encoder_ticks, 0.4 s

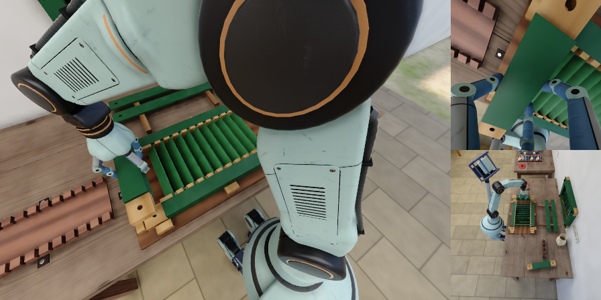R joints -33 9 97 -4 67 130, 369 241 103, -5 1 -100, -10 -99 0, 60, tips 0 -50 147, 25 21 145, -25 21 145. Torso joints 194. Base. Head -37 56. Camera 34 167 518, 45 -33 -83, -60 -80 0
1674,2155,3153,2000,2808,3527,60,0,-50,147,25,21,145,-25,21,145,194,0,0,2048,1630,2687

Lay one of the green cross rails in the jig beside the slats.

1679,2157,3166,1999,2791,3528,45,0,-35,145,21,11,143,-20,12,143,194,0,0,2048,1631,2687
